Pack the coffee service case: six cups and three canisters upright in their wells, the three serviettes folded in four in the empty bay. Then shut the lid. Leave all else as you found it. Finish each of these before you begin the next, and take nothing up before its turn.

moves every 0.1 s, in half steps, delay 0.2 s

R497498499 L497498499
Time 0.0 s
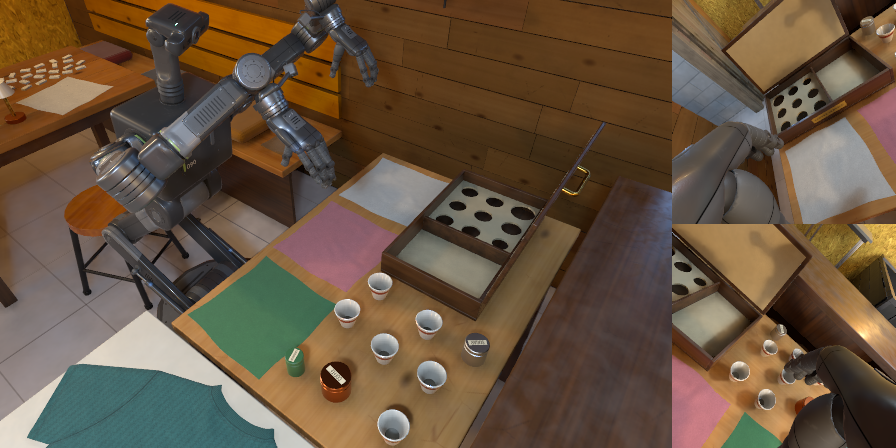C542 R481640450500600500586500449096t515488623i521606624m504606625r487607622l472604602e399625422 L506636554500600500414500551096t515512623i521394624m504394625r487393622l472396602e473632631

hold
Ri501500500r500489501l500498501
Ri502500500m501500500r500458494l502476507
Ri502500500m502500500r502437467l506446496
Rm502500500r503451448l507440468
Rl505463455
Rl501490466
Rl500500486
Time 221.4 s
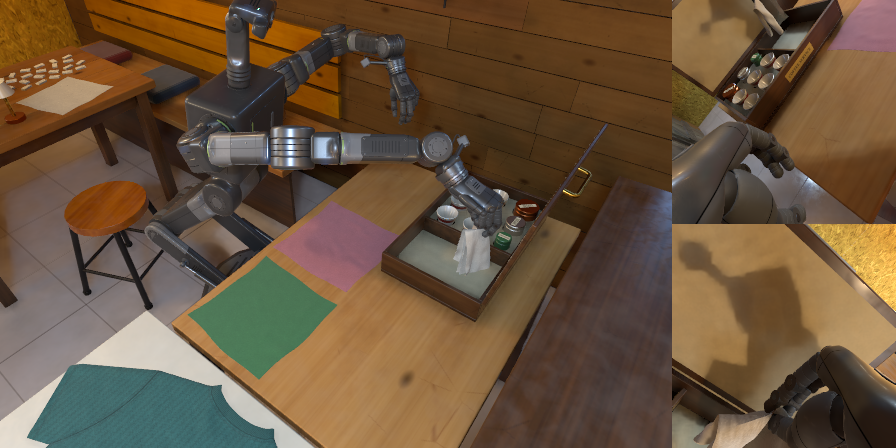C542 R580677439520597485576475440000t515536624i526547625m506548626r490543556l478542551e472633458 L546686588500600500458500591035t515478625i524428626m507428625r490460566l479461560e494653673

R501514497
R499506498
hold
hold
hold
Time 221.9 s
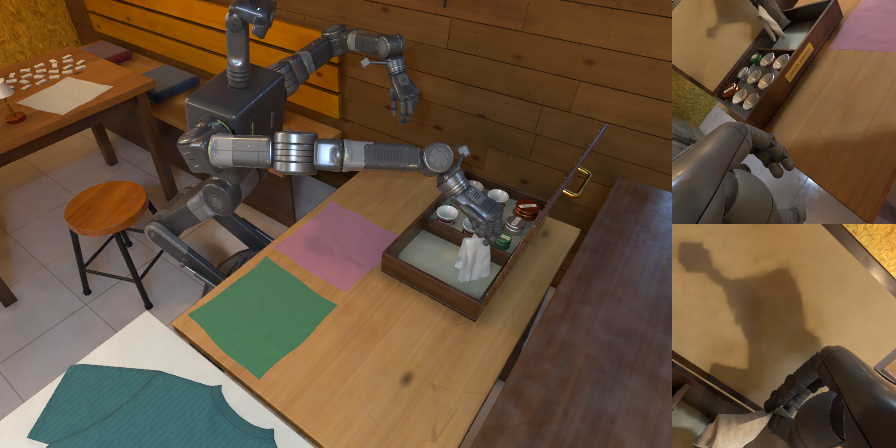C542 R581682439520597485576475440000t515536624i526547625m506548626r490543556l478542551e473635459 L546686588500600500458500591035t515478625i524428626m507428625r490460566l479461560e494653673

hold
hold
hold
hold
hold
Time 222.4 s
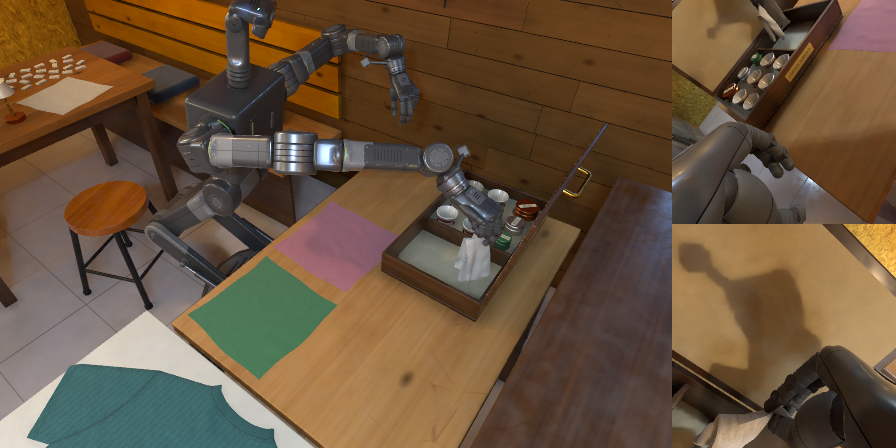C542 R581682439520597485576475440000t515536624i526547625m506548626r490543556l478542551e473635458 L546686588500600500458500591035t515478625i524428626m507428625r490460566l479461560e494653673

hold
R495504503
R490514507
R486522509
R483526511
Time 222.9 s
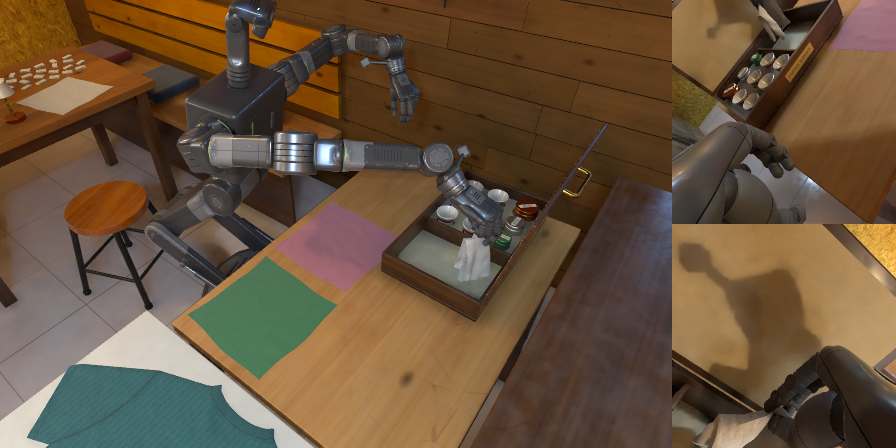C542 R581683439520597485576475440000t515536624i526547625m506548626r490543556l478542551e473635458 L546686588500600500458500591035t515478625i524428626m507428625r490460566l479461560e494653673

R481526511501500502500
R478526515
R477526516e489506483
R477524516e489516477
R477524516
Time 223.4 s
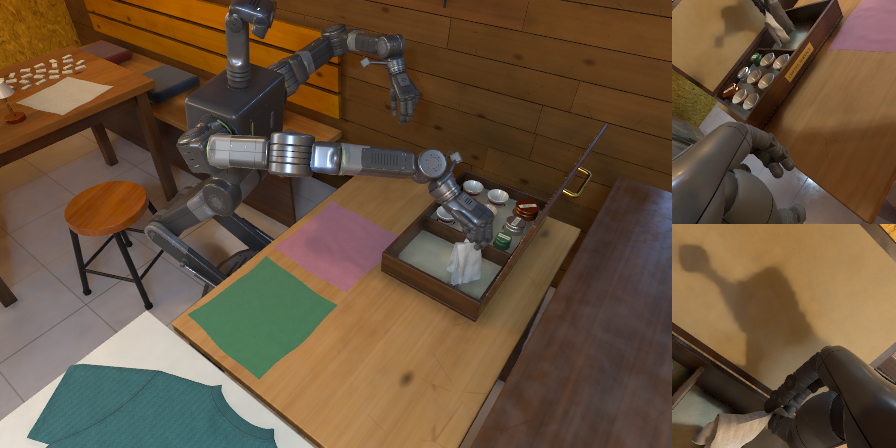C542 R578689442519597485576476440000t515536624i526547625m506548626r490543556l478542551e471635456 L546686588499600500458500591035t515478625i524428626m507428625r490460566l479461560e494653673

R477522516
R476522519
R475522517
R475522517
R474522515
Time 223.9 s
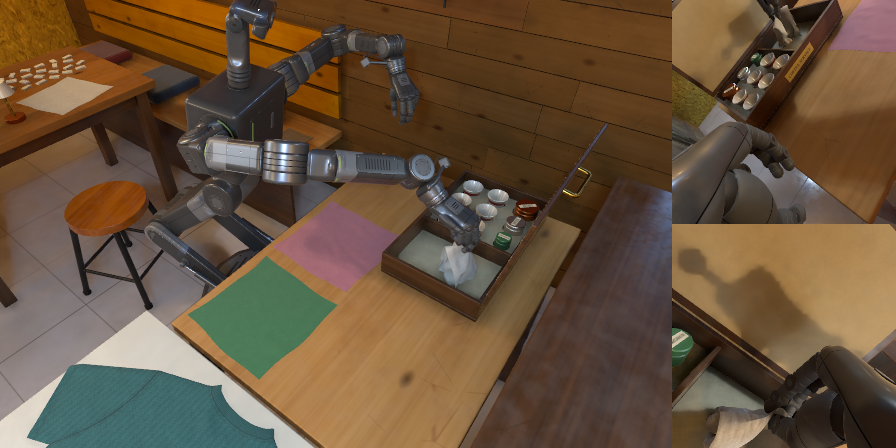C542 R572696446519597485576476440000t515536624i526547625m506548626r490543556l478542551e468636451 L546686588499600500458500591035t515478625i524428626m507428625r490460566l479461560e494653673

R475522517501500502500
R477522516
R477522516504500503500
R477522516504500503500
R477522516504500503500
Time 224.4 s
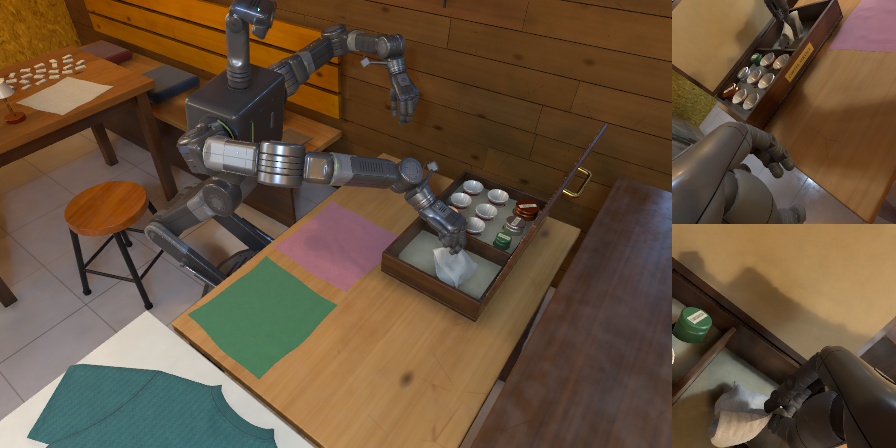C542 R566703451519597485577476440000t515536624i526547625m506548626r490543556l478542551e466636449 L546686588499600500458500591035t515478625i524428626m507428625r490460566l479461560e494653673

R475524517502500504500
R477522516502500504500
R477522516
R476522514e495514489
R476522514e495526485
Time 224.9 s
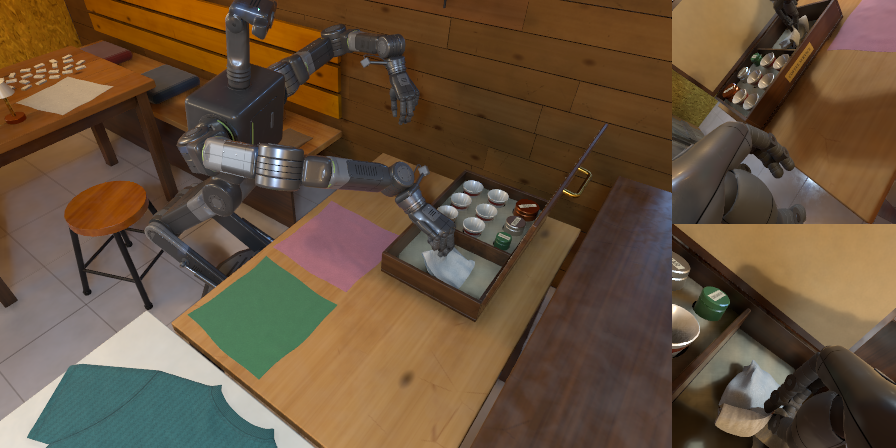C542 R561709456516598487577480440000t515536624i526547625m506548626r490543556l478542551e465637447 L546686588499600500458500591035t515478625i524428626m507428625r490460566l479461560e494653673

R480520514
R484516512
R486512509
R487508506
R492504502
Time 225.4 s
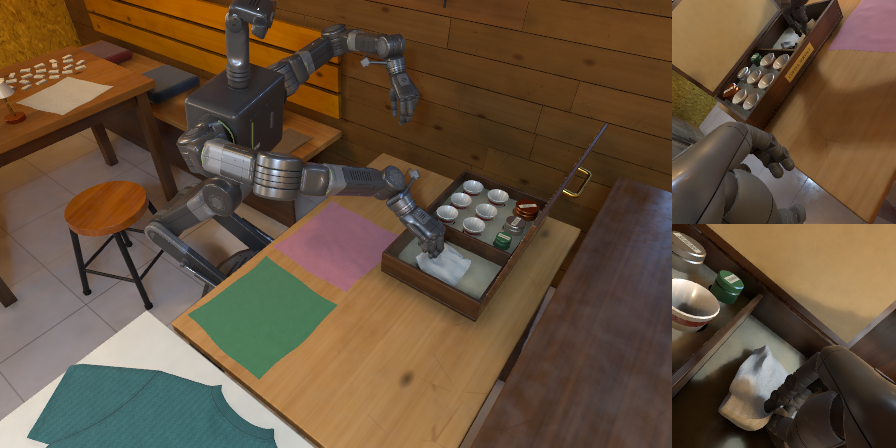C542 R556714459516598488577480440000t515536624i526547625m506548626r490543556l478542551e464641445 L546686588500600500458500591035t515478625i524428626m507428625r490460566l479461560e494653673

hold
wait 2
Rt503525490i494490496m499488493l500500501
Rt501511495i497501499m500502497r500498504l501498504
Rt500494499i498516501m501517500r500497508l501498506
Rt500487501i499519501m500520501r500499505l501498506
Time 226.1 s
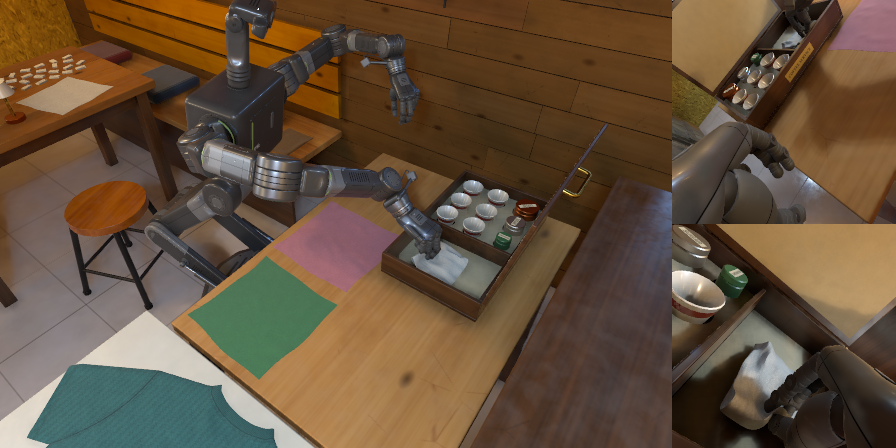C542 R555715460516598488577480440000t515536624i526548625m506548625r490543556l478542551e464641445 L546686588499600500458500591035t515478625i524428626m507428625r490460566l479461560e494653673

Rt500483502i500518500m500519501r500500503l500499504
Rt500491501i499510500m500508500r500500502
Rr500500502l500500502
Rr500500502
Rl501500501
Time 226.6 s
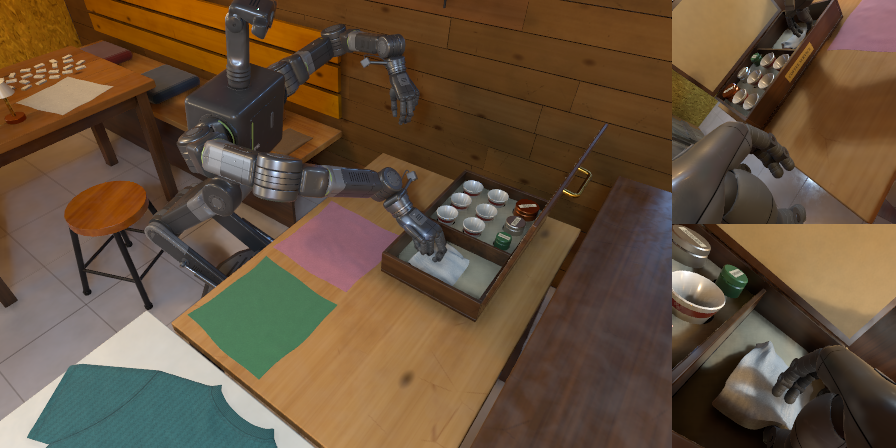C542 R555715460516598488577480440032t515523624i524570626m506570625r490541564l478539558e464641445 L546686588500600500458500591035t515478625i524428626m507428625r490460566l479461560e494653673

Rr500499501
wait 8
R497492499
R497480499
R497464499
R497452499
R496440502
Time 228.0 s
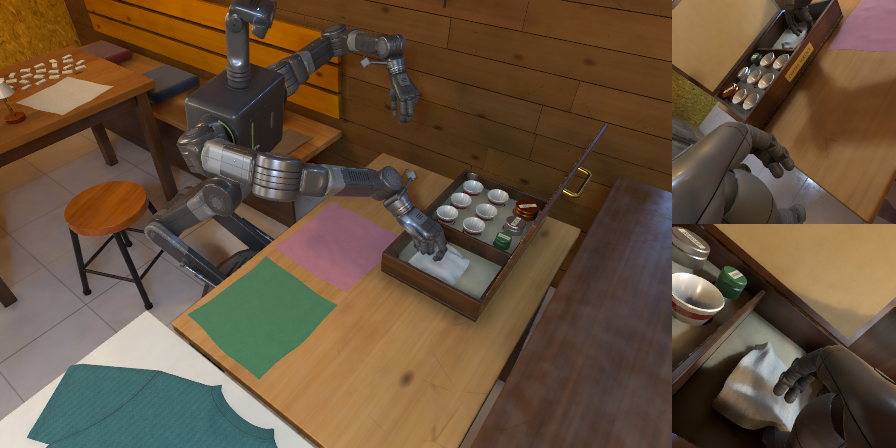C542 R555713460516598487577480440032t515523624i523570626m506570625r490540566l479539560e463639444 L546686588499600500458500591035t515478625i524428626m507428625r490460566l479461560e494653673

R495432503501498502500
R489428505502494504500
R484430508505488506500
R482436509506484508500
R483442511505482506500
